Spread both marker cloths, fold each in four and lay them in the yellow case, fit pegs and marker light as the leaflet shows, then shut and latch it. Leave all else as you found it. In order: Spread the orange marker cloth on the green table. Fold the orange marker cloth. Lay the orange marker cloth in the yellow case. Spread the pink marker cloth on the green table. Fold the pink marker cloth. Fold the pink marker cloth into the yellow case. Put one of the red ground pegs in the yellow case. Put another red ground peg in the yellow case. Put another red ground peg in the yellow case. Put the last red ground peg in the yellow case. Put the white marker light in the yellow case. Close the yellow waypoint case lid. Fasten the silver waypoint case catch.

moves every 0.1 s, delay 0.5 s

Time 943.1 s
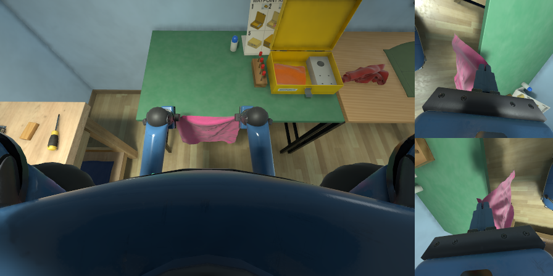C569 R537684350497591542500542409002e552651249 L458684349503591542499458591002e444651248 E500569

R500504507498500500500 L500504506
L500500501
hold
hold
hold
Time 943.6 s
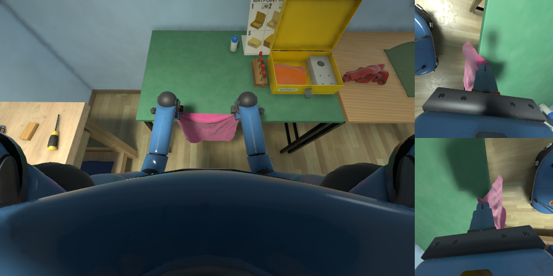C569 R537697362500597525501525403002e549649268 L458697361500597525500475597002e447649267 E500569

hold
B502500500
B506500500
B510500500
B514500500
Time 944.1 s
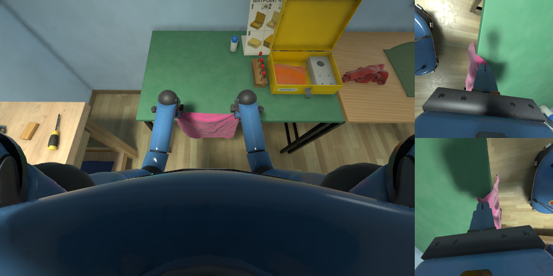C569 R537697363500597525501525403002e549649270 L458698362500597525500475597002e447649269 E500569

B519500500
B523500500
B525500500
B528500501
B531500501
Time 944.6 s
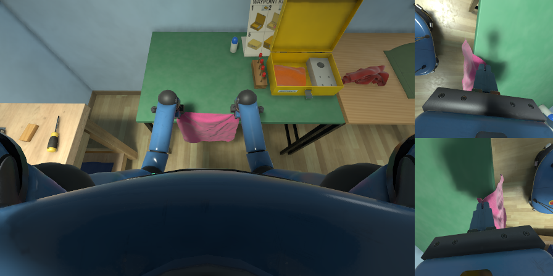C569 R537697363500597525501525403002e549649270 L458697363500597525500475597002e447649269 E500569

B534500500
B535500500
B536500501
B537499501
B538499500
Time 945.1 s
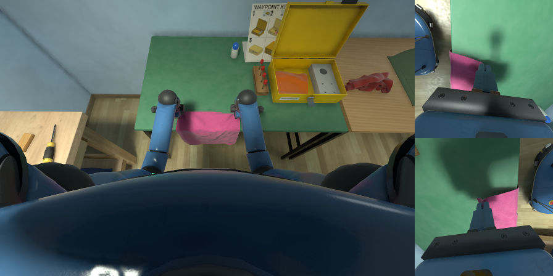C569 R537697363500597525501525403002e549649270 L458697363500597525500475597002e447649269 E500569

B537500500
B536500500
B535500500
B533500501
B531500501
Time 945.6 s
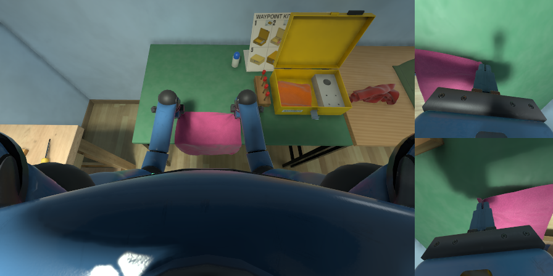C569 R537697363500597525501525403002e549649270 L458698362500597525500475597002e447649269 E500569

B528500500
B525500500
B521500500
B518500500
B514500500
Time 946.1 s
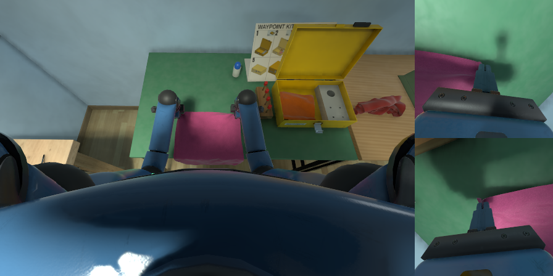C569 R537697363500597525501525403002e549649269 L458698362500597525500475597002e447649268 E500569

B509500500
B505500500
hold
hold
hold
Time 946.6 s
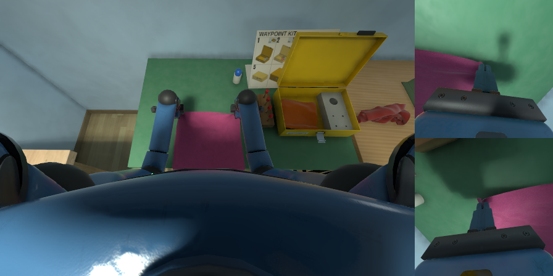C569 R537698362500597525501525403002e549649269 L458698362500597525500475597002e447649268 E500569

hold
hold
hold
hold
R500501506 L500501506
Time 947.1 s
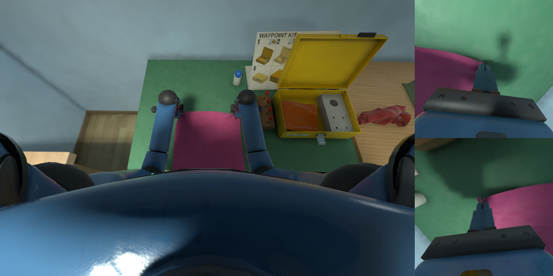C569 R537697363500597525501525403002e549649270 L458697362500597525500475597002e447649269 E500569

R501503514499500500500 L501503514499500500500
R501507525498500500500 L501506525497500500500
R501510534497501500500 L501510534497500500500
R502511536497501500500 L501511537497500500500
R502511533497500500500 L501511534496500500500
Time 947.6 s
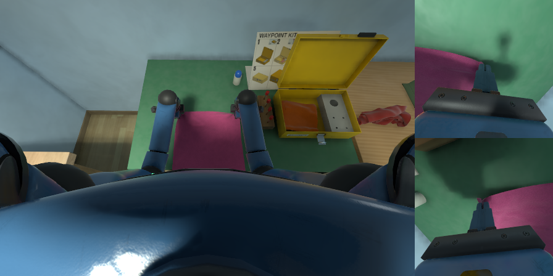C569 R537698363500597525501525403002e549649269 L458698363500597525500475597002e447649269 E500569

R501511527497500500500 L501511527496500500500
R500510520497500500500 L501510520497500500500
R500507513497500500500 L500507513498500500500
R500504507 L500504508
R500501503
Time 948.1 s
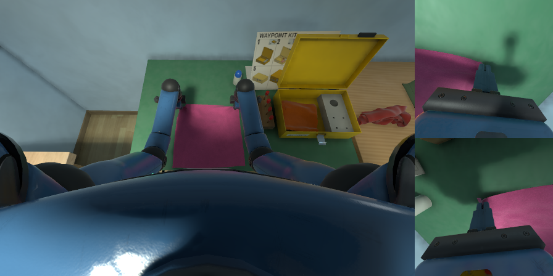C569 R538703380500598519500519402002e547642289 L458703380500598519500481598002e449642290 E500569

hold
hold
L500500500499500500500
R500500500 L500500500
hold
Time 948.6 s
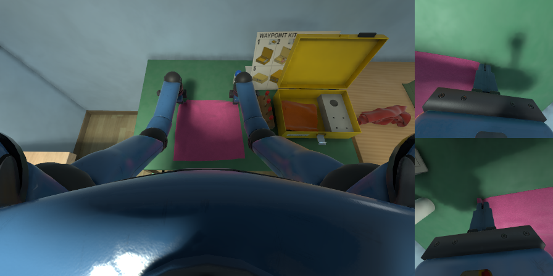C569 R538707387500599515500515401002e547636300 L459707388500599515500485599002e450636300 E500569

hold
hold
R500495497 L500495497
R500490493 L500490493
R501483487 L500483487502501500500
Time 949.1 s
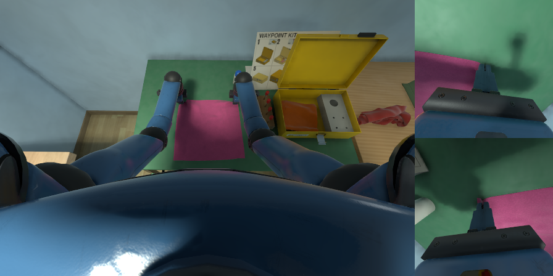C569 R538707388500599515500515401002e546636300 L459707388500599514500486599002e450635301 E500569

R501476481502500501500 L500476480503501500500
R501470475506500501500 L501470474506500500500
R501466471509500500500 L501466469509500500500
R501465468511500499500 L500465466511500500500
R501465466512500500500 L500465465512500500500
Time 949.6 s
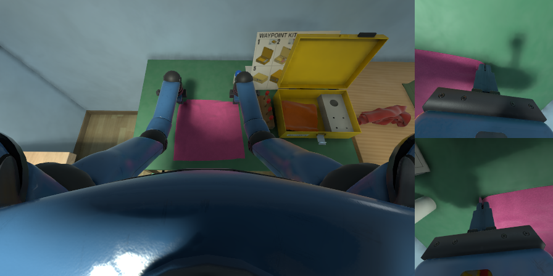C569 R538703384500599516500516401002e547638296 L459703384500599516500484599002e450638296 E500569

R501465465512500500500 L501465463513500500500
R501467464512500500500 L501467462512500500500
R501472463511500500500 L500472461511500500500
R501479462509500500500 L500479461509500500500
R501494462507500500500 L501494460507500500500
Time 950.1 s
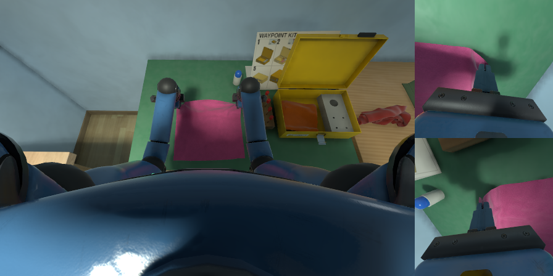C569 R539684369500594533500533406002e549648273 L459684368500594533500467594002e448648272 E500569

R501510462504500500500 L501510460504500500500
R501523463502500500500 L501523461502500500500
R501531463 L501531461
R501534463499500500500 L500534462499500499500
R501533464498500500500 L500534463498500499500
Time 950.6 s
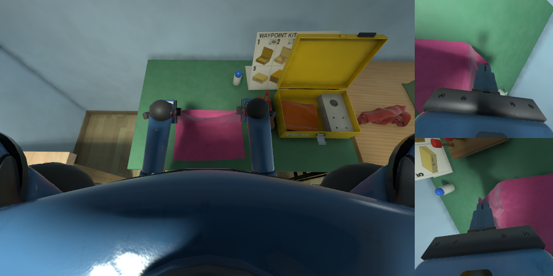C569 R540672348500586550500550414002e553651246 L460672346500586551500449586002e443651244 E500569

R501532465497500500500 L501532463497500500500
R501530466497500500500 L501530464497501500500
R501526468496500500500 L501526467496501500500
R501521472495500500500 L500521471495500500500
R500517482496500500500 L500517481496500500500
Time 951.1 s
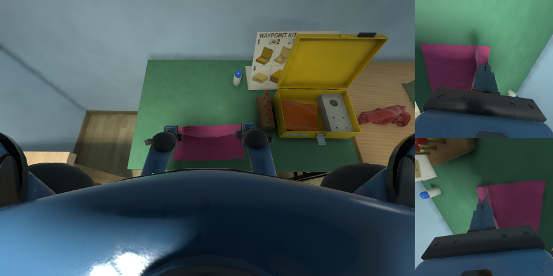C569 R540686329500586551500551414002e558647225 L460686327500586551500449586002e436647223 E500569

R500514491497500500500 L500515491497500500500
R500510498 L500511499
R500507502 L500507502
hold
R500500501 L500500501
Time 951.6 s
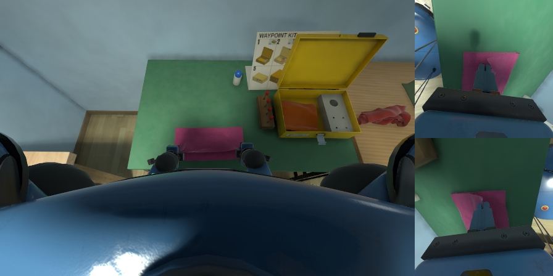C569 R541700312500590545500545410002e564641211 L460701309500589545500455589002e426640211 E500569

hold
hold
hold
hold
R500500500500500500522 L500500500500500500522
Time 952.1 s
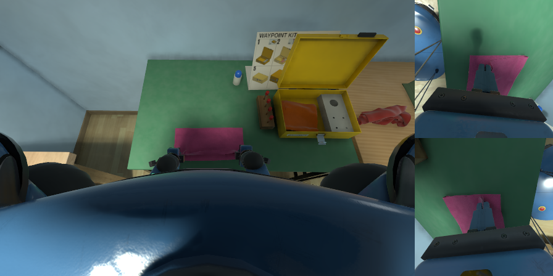C569 R541705311500590543500543410002e565641210 L460705308500590543500457590002e425640211 E500569

hold
L500499499
R500499500
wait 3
R500499499 L500499500
R500498499 L500498499
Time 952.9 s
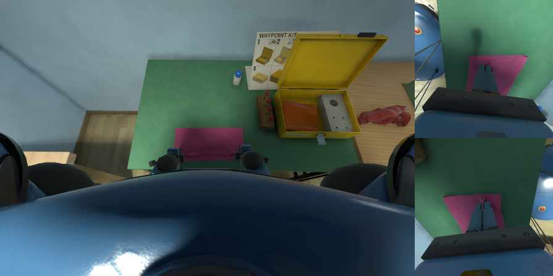C569 R541705311500590543500543410021e564641211 L460705308500590544500456590010e425640211 E500569

R500496499 L500496498
R500494498 L500494498
R499488498500499500500 L500488497500499500500
R496483498500498499516 L499483496499497499526
R488483505498493497500 L498483496498492496500
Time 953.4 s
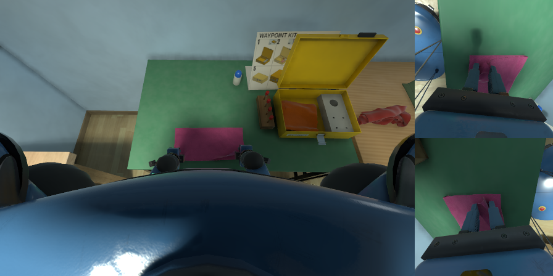C569 R541704311500590543500543410024e565641210 L460705308500590544500456590024e425640211 E500569

R479487513496487494500 L496486497497487494500
R469492522495481492500 L494491498495481492500
R463496528494477491500 L493496499494476490500
R460497530494476490500 L492498500494474490500
R460498530494475491500 L492498500493474491500
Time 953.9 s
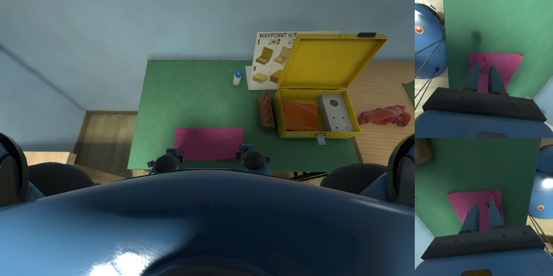C569 R539698311500591543503542410024e566641212 L460698306500590543496457590024e424639210 E500569

R459498529493474492500 L493498499493474491500
R459498527493475493500 L494498499494474492500
R456499523493476494500 L496499499494475493500
R453501517493476494500 L499501499495476494500
R450503512493476495500 L503503500496477495500
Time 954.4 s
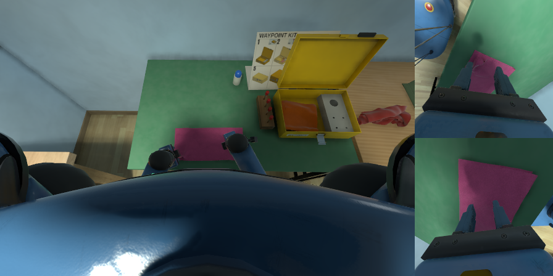C569 R520695324500594533545530416040e559650239 L456695305500594533453470583050e431641210 E500569

R448504508492476496500 L505505500496477495500
R447504506492476497500 L505505500496478495500
R447504506492477498500 L506504500496478496500
R449504505492478499500 L506504500497479496500
R453503505493479500500 L505504500497481496500
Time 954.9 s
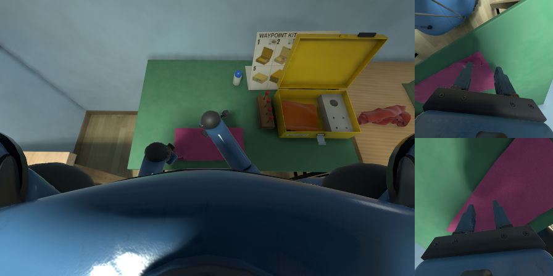C569 R498695336501598522580513441040e545650260 L454694305500597524418486556050e435643213 E500569

R464502504495483500500 L504504499498485497500
R476501503497489501500 L503502500499490499500
R489501501498495501500 L501500500499495500500
R497500500
hold
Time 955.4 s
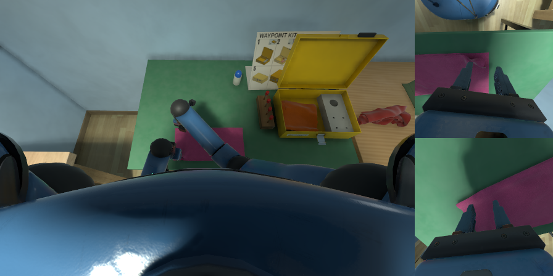C569 R469697340501600506598500482040e524642279 L457697305500599517401497517050e435645218 E500569

hold
R498509499 L500509500500500499500
R496518499 L500518501
R496522498 L500522501
R496522498 L500521502
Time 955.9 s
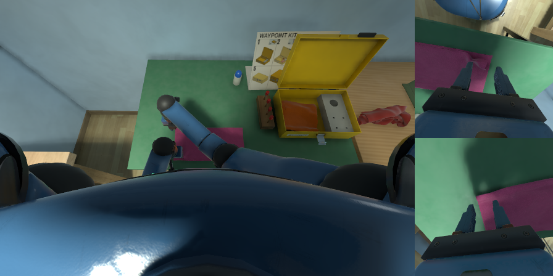C569 R457698341500600500600500500040e515635286 L458698305499599514400499500050e435646220 E500569

R498516499 L500516501
R499508500 L500509500
hold
hold
R501502500
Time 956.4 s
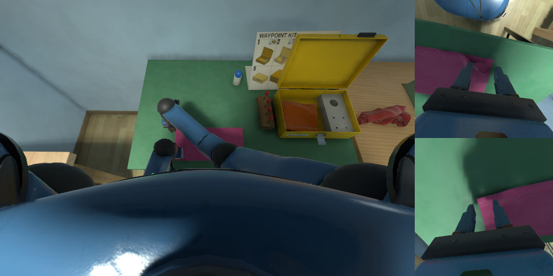C569 R456706340500600500600500500040e513634287 L459706305500599514400500500050e436646221 E500569

hold
hold
R501502499500500500460 L499503499500500501460
L499502499500500501460
L499502499499500501460
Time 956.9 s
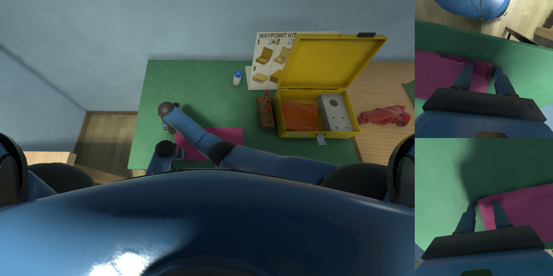C569 R455709341500600500600500500040e512633287 L458709306501599514400501500049e436646221 E500569

L500501499
R500502500 L499501499500500501460
L499501499500500501490
R500503500 L499501499500500500493
L499502500499500500495
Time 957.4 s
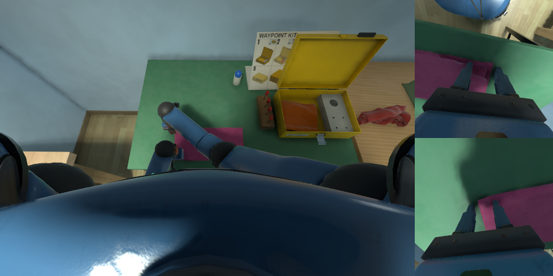C569 R455709340500600501600500500035e512633287 L458709306501599515400501500049e436646220 E500569

hold
L500501500
hold
hold
hold
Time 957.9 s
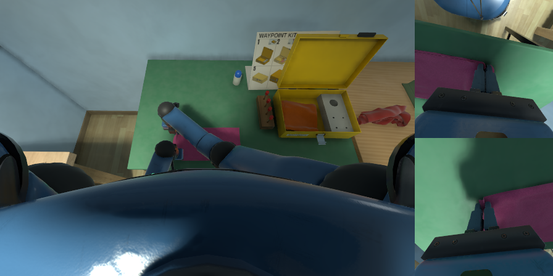C569 R455709340500600501600500500009e512633287 L458709306501599514400501500017e436646221 E500569

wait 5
R503499500 L502497499501500500500
R507493500 L505492499502500499500
R511483500500501501500 L510483500502500497500
R516474500 L516476500503500496500
R522469500501501501500 L522471500503500494500
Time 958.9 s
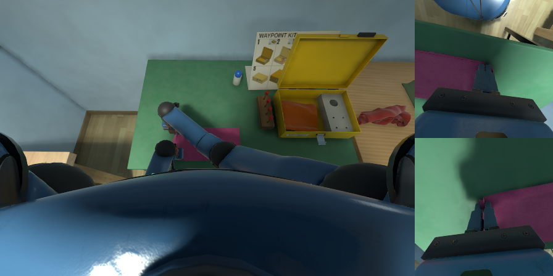C569 R455709340500600500600500500009e512633287 L458708306501599514400501500002e435646221 E500569

R527466500501502502500 L526467500502500492500
R531465501502502502500 L530465501501500491500
R534465502503502502500 L533465502500500490500
R536465501505502503500 L535465502500500489500
R537466500506502505500 L536466501500500489500
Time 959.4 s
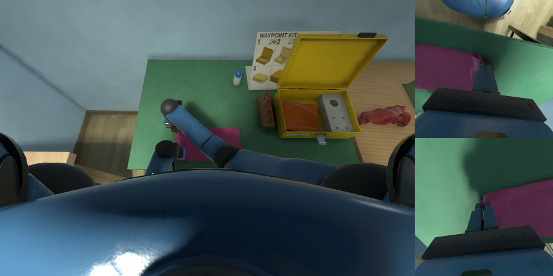C569 R461700340499600501600501499009e520639283 L464700305505598519400505500002e433645220 E500569

R538469500508502506500 L537469500501500489500
R539474501509502506500 L538474501501500489500
R539485501506502503500 L539485501501500491500
R539499501502502500500 L538499501500500494500
R538515502497502497500 L538515501
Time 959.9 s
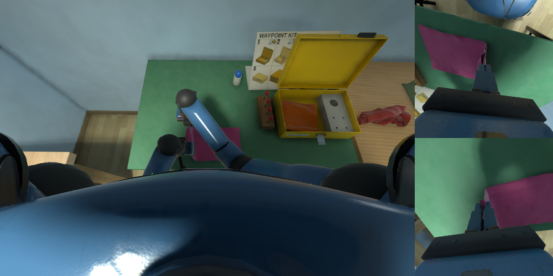C569 R477683341494600507600507496009e530644277 L480682306521596520402521500002e432647226 E500569

R538527502494503495500 L537526502499501498500
R537532501493503494500 L537532502
R537533500492502494500 L536533501499500499500
R536532501493502495500 L535533500499500500500
R535531501494502496500 L534533500499500500500
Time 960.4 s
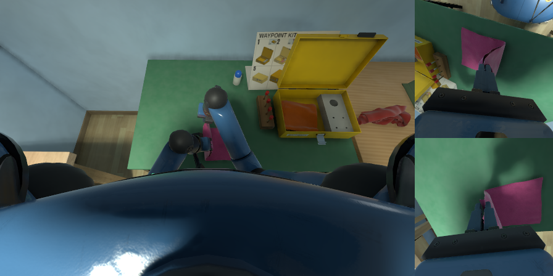C569 R501673341487597518599515493009e544649267 L503673307537590522407538500002e434650239 E500569

R533529500495502497500 L533530501498501499500
R531526500497501498500 L531527501497501499500
R525521501498501499500 L524522501496501499500
R518517500 L516517501496501499500
R509511500 L508512501497501500500
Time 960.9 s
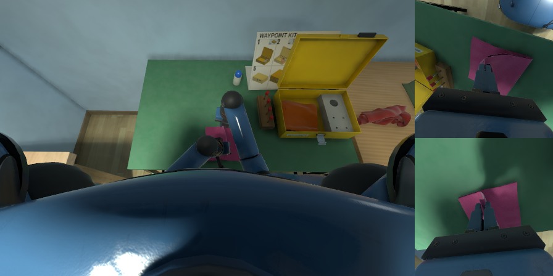C569 R521691342497600504599504487009e548650265 L524690307538591519408538500002e441651247 E500569

R502507500 L502508500
R499503500
hold
hold
hold
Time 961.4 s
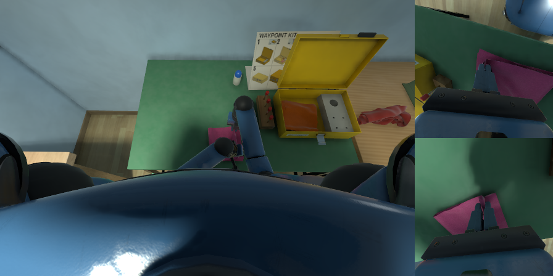C569 R535704342499600499599501485009e549650264 L537703308539591513408540499002e450651254 E500569

R500499500500500500521 L500500500500500500528
hold
hold
hold
hold
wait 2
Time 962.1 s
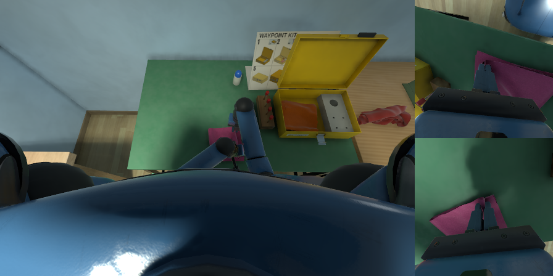C569 R535705342499600499599501485009e549650264 L538704308539591512408539499002e450651254 E500569

hold
R501499500 L500499500
R501498500 L501498500
R501497500 L501497500
R502495499 L502495500
R501490499 L501490500500500501500
R500484500 L500484500
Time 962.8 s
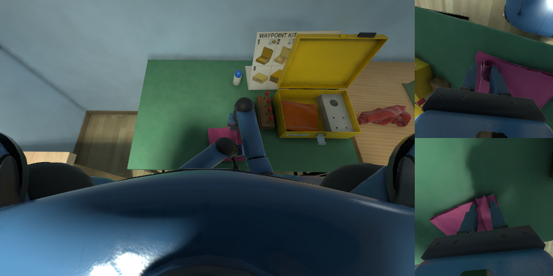C569 R535705342499600499599501485030e550650264 L538704308539591512408539499030e450651254 E500569

R491483500500499500514 L492484499502500503514
R477487500500497501500 L478488499504500507500
R463493499500495501500 L464494499505499510500
R451499499500494501500 L452499499506499513500
R446501499499494501500 L447503498506499514500
